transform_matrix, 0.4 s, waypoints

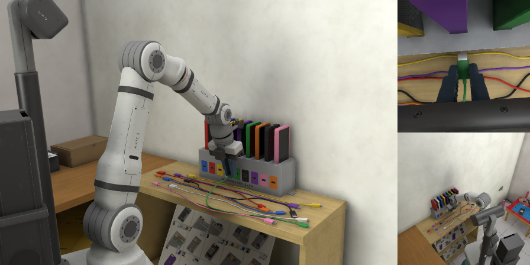R 533 212 59, 26 10 -96, 37 -93 0, 15. Camera -184 -921 532, 45 86 -24, 88 -47 -4
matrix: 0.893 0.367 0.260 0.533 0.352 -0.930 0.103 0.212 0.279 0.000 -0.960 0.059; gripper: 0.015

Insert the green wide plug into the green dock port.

matrix: 0.893 0.367 0.261 0.542 0.352 -0.930 0.103 0.215 0.280 0.000 -0.960 0.059; gripper: 0.000
